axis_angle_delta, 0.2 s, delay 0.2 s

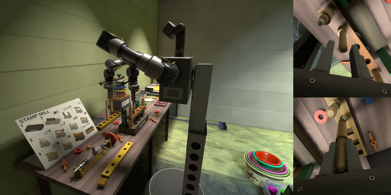R 625 -8 228, 1 0 -100, 98 -19 1, 15. L 363 72 260, 0 -1 -100, 65 -76 0, 28. Base. Camera -98 996 591, 34 -89 -29, -93 -36 1

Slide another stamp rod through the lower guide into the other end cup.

right position: -7.0 -1.7 6.7; rotation: 0.05 0.04 -1.00 5.5; gripper: 0.0
left position: 1.3 4.9 5.9; rotation: 0.96 -0.27 0.00 0.7; gripper: 5.0
base: 0.0 0.0 0.0
